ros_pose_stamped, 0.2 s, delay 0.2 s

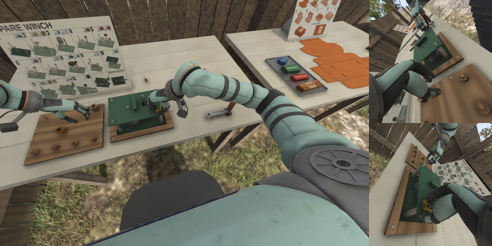R 426 -19 108, 11 5 -99, 49 86 10, 31, tips 12 18 104, 20 61 105, 5 62 105. L 472 277 86, 0 0 -100, -27 96 0, 26, tips 13 -20 105, 20 -59 106, 5 -59 106. Base. Camera 129 -20 499, 47 -17 -87, -28 -96 4
right_pose: {position: {x: 0.4260, y: -0.0193, z: 0.1081}, orientation: {x: 0.257, y: 0.964, z: 0.039, w: 0.046}}
right_gripper: {position: 0.0314}
right_thumb: {thumb_x: 0.0123, thumb_y: 0.0176, thumb_z: 0.1044}
right_index: {index_x: 0.0202, index_y: 0.0615, index_z: 0.1052}
right_middle: {middle_x: 0.0049, middle_y: 0.0616, middle_z: 0.1055}
left_pose: {position: {x: 0.4722, y: 0.2766, z: 0.0864}, orientation: {x: 0.134, y: -0.991, z: -0.001, w: 0.000}}
left_gripper: {position: 0.0258}
left_thumb: {thumb_x: 0.0127, thumb_y: -0.0202, thumb_z: 0.1048}
left_index: {index_x: 0.0204, index_y: -0.0586, index_z: 0.1057}
left_middle: {middle_x: 0.0053, middle_y: -0.0586, middle_z: 0.1057}
base: {forward: 0.0000, left: 0.0000, turn_left: 0.000}

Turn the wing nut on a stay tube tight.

right_pose: {position: {x: 0.4342, y: -0.0318, z: 0.1117}, orientation: {x: 0.257, y: 0.964, z: 0.039, w: 0.046}}
right_gripper: {position: 0.0318}
right_thumb: {thumb_x: 0.0125, thumb_y: 0.0177, thumb_z: 0.1043}
right_index: {index_x: 0.0202, index_y: 0.0616, index_z: 0.1052}
right_middle: {middle_x: 0.0049, middle_y: 0.0617, middle_z: 0.1054}
left_pose: {position: {x: 0.4722, y: 0.2767, z: 0.0863}, orientation: {x: 0.134, y: -0.991, z: -0.001, w: 0.000}}
left_thumb: {thumb_x: 0.0126, thumb_y: -0.0197, thumb_z: 0.1048}
left_index: {index_x: 0.0203, index_y: -0.0586, index_z: 0.1057}
left_middle: {middle_x: 0.0053, middle_y: -0.0587, middle_z: 0.1057}
